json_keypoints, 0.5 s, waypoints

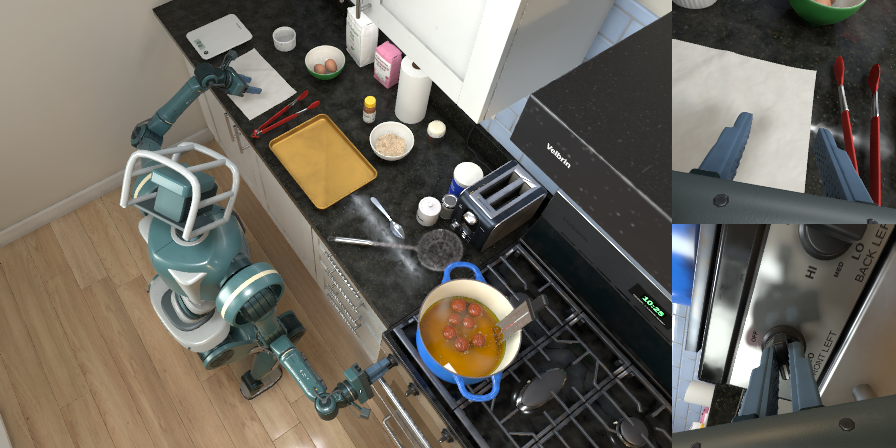R 249 -539 849, 99 -11 0, -6 -52 -85, 11. L 528 456 1007, 73 -5 -69, -6 -100 1, 55. Base. Camera -93 -731 2399, 30 36 -88, 76 -65 -1
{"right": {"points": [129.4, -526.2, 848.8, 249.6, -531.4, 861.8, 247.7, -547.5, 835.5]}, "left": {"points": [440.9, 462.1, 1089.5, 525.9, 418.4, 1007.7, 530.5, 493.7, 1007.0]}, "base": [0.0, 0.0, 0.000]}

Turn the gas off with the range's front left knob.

{"right": {"points": [129.3, -526.8, 848.7, 248.2, -544.0, 857.6, 249.0, -535.8, 839.1]}, "left": {"points": [441.3, 462.0, 1090.1, 526.2, 418.3, 1008.2, 530.8, 493.7, 1007.6]}}
